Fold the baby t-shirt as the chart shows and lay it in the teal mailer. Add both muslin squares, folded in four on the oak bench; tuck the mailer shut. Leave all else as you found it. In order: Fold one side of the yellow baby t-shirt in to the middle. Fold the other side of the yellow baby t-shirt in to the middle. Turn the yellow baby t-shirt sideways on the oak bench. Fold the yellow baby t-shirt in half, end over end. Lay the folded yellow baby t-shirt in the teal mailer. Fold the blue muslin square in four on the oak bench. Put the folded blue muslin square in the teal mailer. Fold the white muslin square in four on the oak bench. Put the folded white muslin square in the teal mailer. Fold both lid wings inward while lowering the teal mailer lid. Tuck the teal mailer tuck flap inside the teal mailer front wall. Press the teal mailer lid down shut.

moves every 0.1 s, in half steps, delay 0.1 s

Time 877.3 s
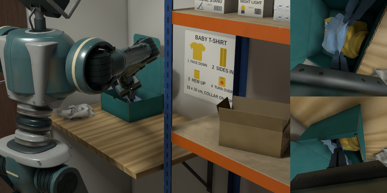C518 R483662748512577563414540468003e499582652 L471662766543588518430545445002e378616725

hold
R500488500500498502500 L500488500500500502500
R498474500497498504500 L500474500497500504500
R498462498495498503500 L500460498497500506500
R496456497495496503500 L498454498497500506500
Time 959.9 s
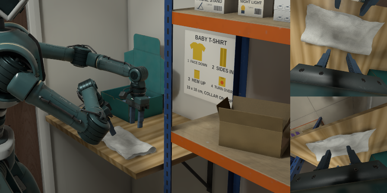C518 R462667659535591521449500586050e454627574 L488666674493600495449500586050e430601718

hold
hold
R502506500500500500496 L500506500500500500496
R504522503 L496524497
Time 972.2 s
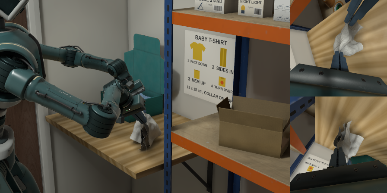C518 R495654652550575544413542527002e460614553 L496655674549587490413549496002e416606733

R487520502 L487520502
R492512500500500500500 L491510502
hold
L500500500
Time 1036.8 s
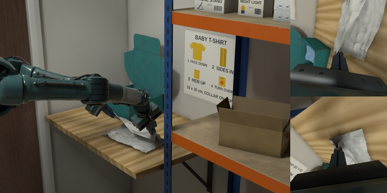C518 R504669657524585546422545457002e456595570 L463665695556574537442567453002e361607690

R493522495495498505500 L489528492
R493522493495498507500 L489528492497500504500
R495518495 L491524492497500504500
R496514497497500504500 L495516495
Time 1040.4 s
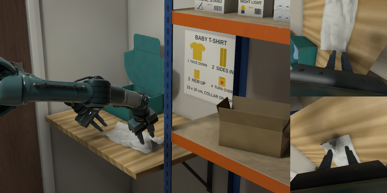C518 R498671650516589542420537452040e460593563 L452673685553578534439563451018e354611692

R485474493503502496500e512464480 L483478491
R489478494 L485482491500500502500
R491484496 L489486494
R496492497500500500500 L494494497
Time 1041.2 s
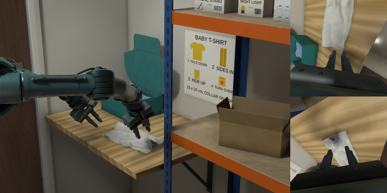C518 R495665649519588543421539454040e462586559 L448668683552579534438562451018e352609693

R482496488501512504500 L499492496495512507540
R475494483501516504500 L497490495494518511540
R469494480501520506500 L495490493493522513532
R466494477500522508500 L495488493493522513500
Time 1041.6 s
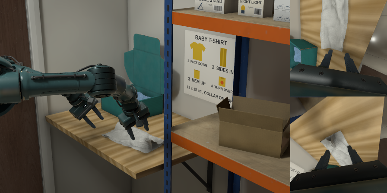C518 R489664645520588542414537464056e463582556 L448666682549584524428555457048e351605695

R463492479500522508500 L494490491493524513500
R463494481500522508500 L496490491493524515500
R463496483500522508500 L496490491493524515500e507476505
R463496483500522508500e501482496 L496492491493524513500
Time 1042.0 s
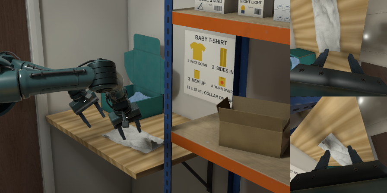C518 R481662641522589539408532479056e464578553 L447664680543590511416544468062e352601696

R461498482500522508500 L494494491493524513500
R460496486503522507500 L492496490493522515500
R460500484502522509500 L494498491495522515500
R460500486500522508500 L493498493495524513500
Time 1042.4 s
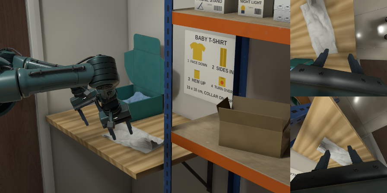C518 R473662637523590537404526495056e464575551 L445663678534594500408533482062e354599696

R460500488500522508500 L493500493498526512500
R457500490503522507500 L494502491500526510500
R457500490505522507500 L494502489502526511500
R456502494505522507500 L494500489502526511500
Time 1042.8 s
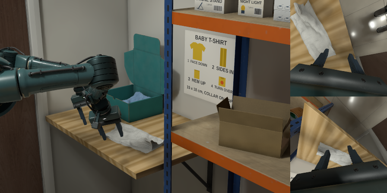C518 R464662635524591534403521512056e465575551 L444663676525597494403525501062e357598695

R454502497504522509500e498504508 L496500489502526511500
R451502501504520509500e497502514 L496502489502526509500
R449502502505520507500 L496502489502526509500
R448504506505522507500 L497504485502526511500
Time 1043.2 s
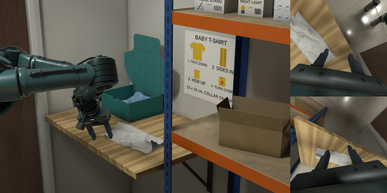C518 R453662635524591534405515528056e464576554 L443663674517598491404518521062e361596693

R446508508505522507500 L497504485502526511500
R445504512505522507500 L497502485504526511500
R443506511505522507500 L497502485502526511500
R440506515505520507500e487518536 L499502484502526509500
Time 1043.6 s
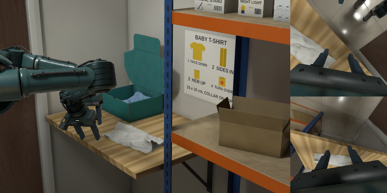C518 R441663637525591533411509544056e462581560 L442664671507599490409510540062e366596690

R440508517505520507500e484518540 L497504483502526509500
R439506519505522507500e482518541 L497506483502526511500
R441506519505522507500 L499504484502524511500
R450508515505518505500 L499504485502520509500
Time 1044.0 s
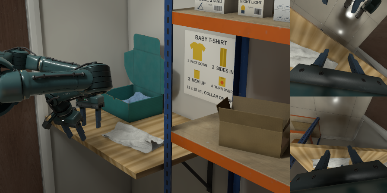C518 R428665641525591532419502558056e458586569 L442665667497600492418503557062e370597687

R463506513504512503500 L498504489501516506500
R478504508502506502500 L499502494
hold
hold
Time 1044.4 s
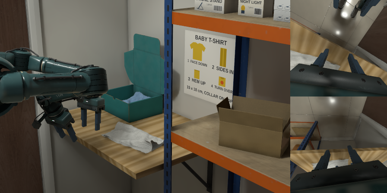C518 R422665642526591532422500563056e456588573 L441665665494600492422500562062e372597685

hold
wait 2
B504501499
B513502495
B526504491
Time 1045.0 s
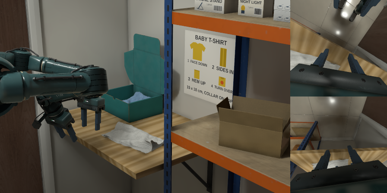C518 R423665643526591532422500563056e457588574 L442665666494600492422500563062e374597687

B538506487
B549508483
B556508480
B560509478
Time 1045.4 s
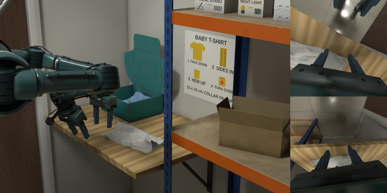C518 R439665652527591531425500566056e472588582 L459665674494600493425500566062e395597699

B561509478
B558509479
B552508481
B544506484
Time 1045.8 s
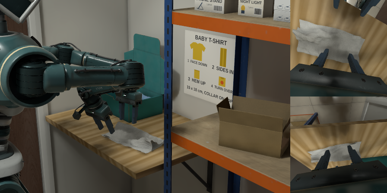C518 R464666664529591529430500571056e491588591 L485665685493600493429500571062e421597713

B533505488
B520503493
hold
hold
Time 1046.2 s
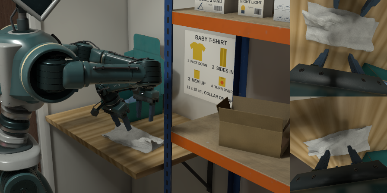C518 R476666669530591528432500573056e499588595 L498665689493599493432500573062e432597718

hold
hold
hold
hold
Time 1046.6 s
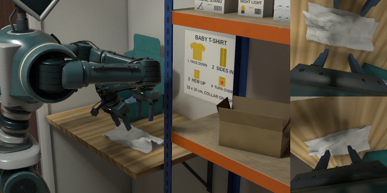C518 R475666668530591528432500573056e498588595 L497665689493600493431500573062e432597718

hold
R500504500500500500504 L500504500500500500497
R504518501 L497518495500500502500
R508530502 L494534489497500504500
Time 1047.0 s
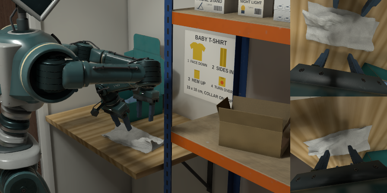C518 R476667668530591528432500573060e498589595 L497667688493599493431500573059e432598718

R510536502 L494540489
R510536502 L494540489498500502500
R510536500 L494538489497500504500
R510534500 L494540489497500504500
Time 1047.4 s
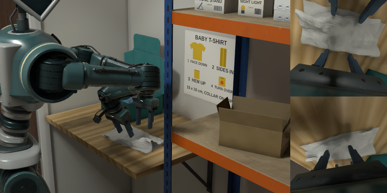C518 R478675669530591528432500573060e498594595 L496675686490599491431500573059e432602715

R510536502 L494540489498500502500
R508532502 L494536489498500502500
R504522501 L495522493
R504510501 L498512498
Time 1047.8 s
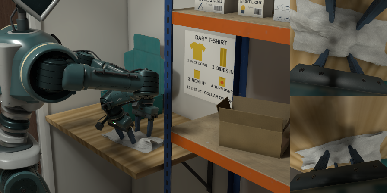C518 R479682669530591528432500573060e497598595 L495682683489599489432500573059e432606713

R502506502 L500506500
R502508502 L500508500
hold
R502506500
hold
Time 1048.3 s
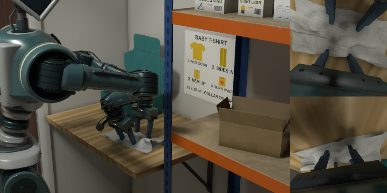C518 R480682669530591528432500573060e497598595 L495683683490599489431501573059e432607713

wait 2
R502506500498500500493 L498506502502500502493
hold
R500506500500500500493 L498506502500500502493
R500506498500500500493
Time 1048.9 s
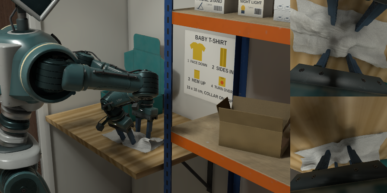C518 R480682670530591528432500573049e496598595 L495683683490599489432501573048e432607713

R502508498498500502493 L497508504502500502493
R502508498498500502493
R500506498500500500493 L497508504502500502493
R500506498500500500493
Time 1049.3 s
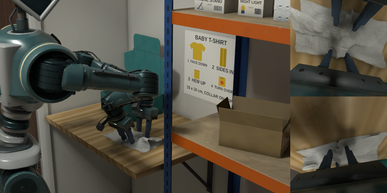C518 R480682670530591528431500573036e497598595 L495683683490599489432501573036e432607712

R500508498498500500493 L497508504502500502493
R500508500498500500493
R500508500498500502493 L497506504502500502493
R500508498500500502493
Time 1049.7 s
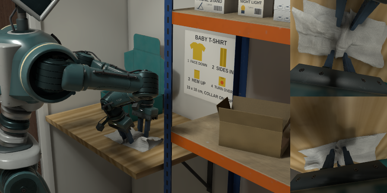C518 R480682670530591528431500573022e496598595 L495682683489599489432501573022e433607712

R502508498500500500493 L498508502500500502493
R502508498498500500493
R500508498498500500494 L497508504502500502495
R500508498498502500495
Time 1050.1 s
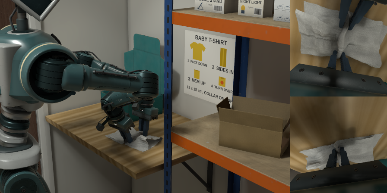C518 R480682670530591529431500573010e496598595 L495682683489599489432501573010e433607712

R500508498498502502497 L497508504502500500497
R500508498500500502497
L498508502500500502497
hold
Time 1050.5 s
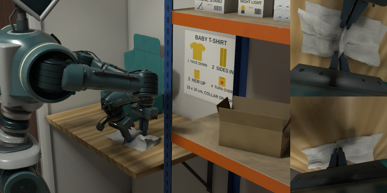C518 R480682670530591529432500573003e497599595 L495682683490599490432500573005e433606713

hold
R500508500498500502497 L500508502
hold
hold
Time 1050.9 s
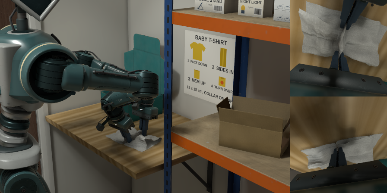C518 R480682670530591528432500573003e496598595 L495682683489599489432500573004e433606712

L498508502
hold
L500506502
hold
L500508502
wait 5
R498498500 L498496502
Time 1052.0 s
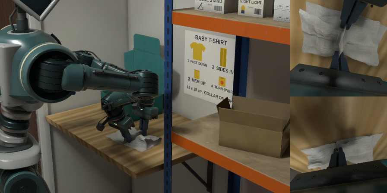C518 R480682670530591528432500573003e496598595 L495682683489599489432500573004e433606712

R498486500 L498484502500498500500
R498468500500498500500 L497470504
R498458500498496500500 L495458503500498500500
R500456502498496498500 L496456501498496500500
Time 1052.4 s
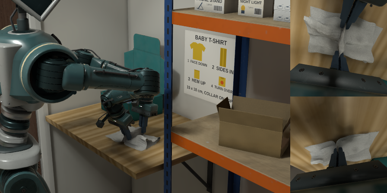C518 R480676670529591528430500572003e498595594 L494676684489599489431500572003e431604715

R500460502498496498500 L497458504498494498500
R502464500498494498500 L497462504498494498500
R500466500498494500500 L497466504498494500500
R500468502498492498500e504468501 L497466504496492499500
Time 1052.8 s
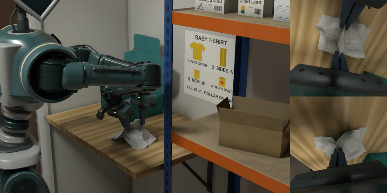C518 R480667670529591528428502569003e499590593 L493667684491599488428502569003e430600719

R502468502496490497500e504466501 L497468506496490497500
R504470503494488497500 L497470506497488495500
R504472501495486495500 L497470506497486495500
R506472501497484493500 L498472508495484495500e482484521
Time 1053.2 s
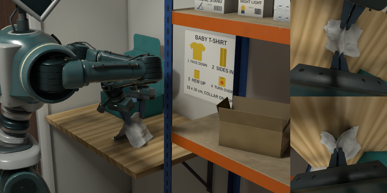C518 R480661670530591528422506562003e499583594 L493660686495599485422506562003e426598723

R506472501495484493500 L498474510495484495500
R508474502495484495500 L496474509495484493500
R507476503495482495500 L497476507495484493500
R507478503495482493500 L498476508495484493500
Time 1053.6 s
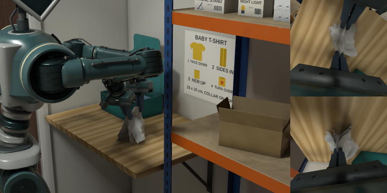C518 R482655671530591529415512551003e500578593 L492655688502598481415512552003e422596728

R508480502496484491500 L498478508496484491500
R510480502496484489500 L498480508496484491500
R508482502496486491500 L501484506496484491500
R508486502496486491500 L501486506496486491500
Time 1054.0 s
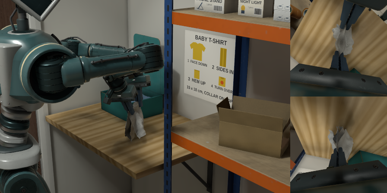C518 R484651671533590530411519541003e500574593 L492650689511597478411519540003e417595731

R510488502496486489500 L503486505494488489500
R514486501494488487500 L506486503494488487500
R516486499494488487500 L508486502494488487500
R519488498495488485500 L508488502495488485500
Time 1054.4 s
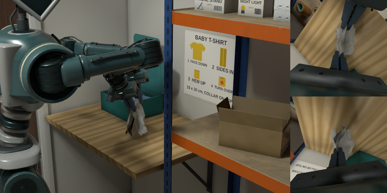C518 R486648671538587530409529531003e499571593 L493647690522594476409529531003e412595734

R519488498495488485500 L510488500495488485500
R519488498495488483500 L514488501495488483500
R521490496496488481500 L515488499495488483500
R523490496496490481500 L515490499496488481500
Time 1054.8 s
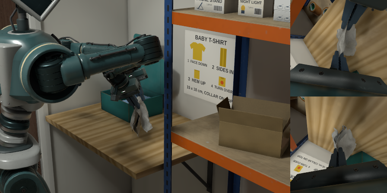C518 R491645670546583531411541521003e499568593 L496645689536590475411541521003e408596736

R523490496496490481500 L516492499498488481500
R523492496496490481500 L516492499498490481500
R525494497496490481500 L518492499496490479500
R525494497496490481500e495486505 L518494499496490479500
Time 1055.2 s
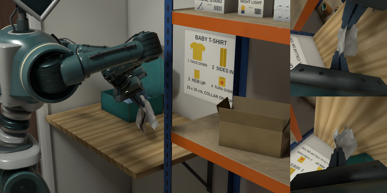C518 R496643670555577533417554513003e498566594 L499643689551583476417555513003e405598737

R523496498498490481500e495490507 L516496499498492481500
R523498498498492481500e497494506 L516498499499492482500
R523500498498492481500 L516500499499492482500
R523500498499492482500 L516502501498492481500
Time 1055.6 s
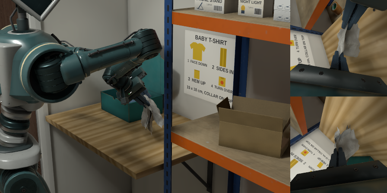C518 R501643669563569535425566506003e497564595 L503642689563574479425566507003e402601737

R523500498499494482500 L518502501498492481500
R524502501499494482500 L518502501499494482500
R524504501498494481500 L520502500499494482500
R524506501499494482500 L520504500499494482500
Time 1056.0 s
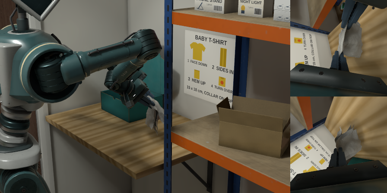C518 R507643670571558538436577502003e497565596 L508643689575563482436577502003e401606736

R525506499500494480500 L520506502499494482500
R525506499500494480500 L520506502500494480500
R524506501499496482500 L522508502500494480500
R524508501499496482500 L522510504500494480500
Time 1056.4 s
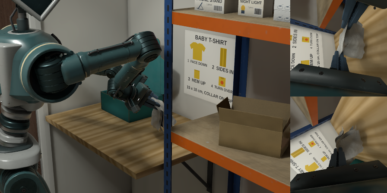C518 R512645670577549541446584500003e497567597 L512644689584553485447585500003e400612734

R524510501499496482500 L522510504501496482500
R520510502501496484500 L518508501501496484500
R516506501500498488500e496508511 L514506501500496488500
R508502500
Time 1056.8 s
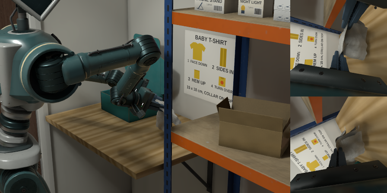C518 R516646670581540543457590499003e496570600 L516646689590543487457590499003e399620730

L502500500500500498500
hold
hold
hold
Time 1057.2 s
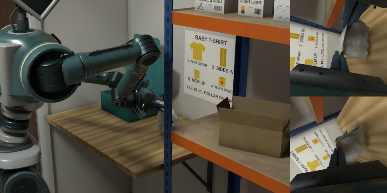C518 R517646670581539543457590499003e496570600 L516646689590542487458591499003e399620730

hold
R500500498500500498500
L498500500
R498502498
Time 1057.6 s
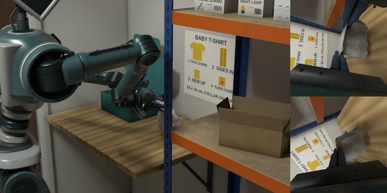C518 R517646670581538543458591499003e496570600 L516646689590542487458591499003e399620730

hold
hold
hold
hold
hold
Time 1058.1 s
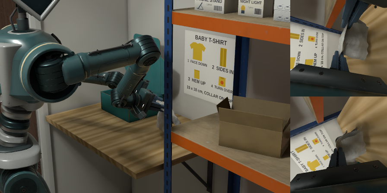C518 R517647670581539544458591499003e496570600 L516646689590542487458591499003e399620730

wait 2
R504504501 L502504502500500498500
R506510501500500498500 L506512503501500496500
R506522501499500496500 L506524501501500496500
R504530501499500496500 L504532501499500496500
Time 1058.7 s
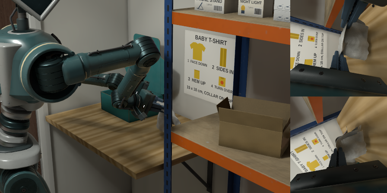C518 R517649670582538543459591498003e496573601 L517649689591540487459591499003e399622728

R502530500501500496500e493520517 L502532502
R500526500e493516515 L500526502500500498500
R494522499e493512513 L494520499
R488518498 L488518500
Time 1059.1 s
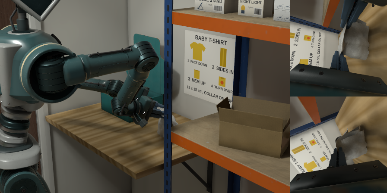C518 R517655670582536544460592499003e495577604 L517655689591539487461592499003e398626726

R478514498500502502500 L478514500500500502500
R470512498499502504500 L469512500499500504500
R466512497499500504500 L465510499499500504500
R468512498499500504500 L467512500501500504500
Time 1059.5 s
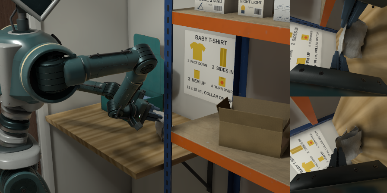C518 R511658670582538543458591499003e494579606 L511658689590541487459591499003e393627727

R472512499499500506500 L471514501501500506500
R474514499501500506500 L473516501499500506500
R476516499501500506500 L476516499499500506500
R478516500498500508500 L478514500500500508500
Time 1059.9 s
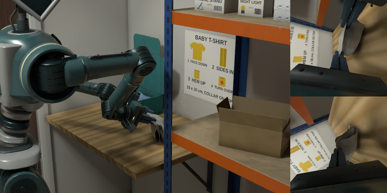C518 R505661670580542543454589499003e493582607 L505661689589545487455589499003e389626729

R480516498498500510500 L480516500500500510500
R480516498500500510500 L482514499500500510500
R484512499500500508500 L486512499500500508500
R490510500499500506500 L490510500499500506500
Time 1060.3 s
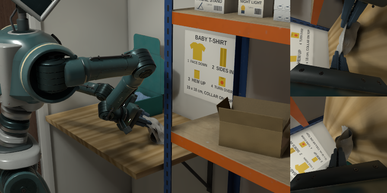C518 R501664669577547543448586499003e493583606 L501664689585551487449586499003e388625730

R494506499499500504500 L494506501499500504500
R498502500
hold
hold
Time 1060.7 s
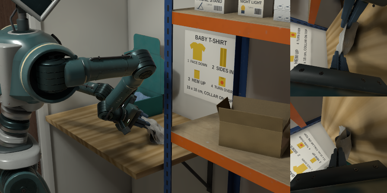C518 R500665669576549543447585498003e493583606 L500665689584552487447585499003e388624730

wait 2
R498504500500500502500 L496504499500500502500
R494510499 L492510498499498504500
R490516498501500506500 L490514500499498506500
R486518499500500508500e497506504 L488518500498500510500
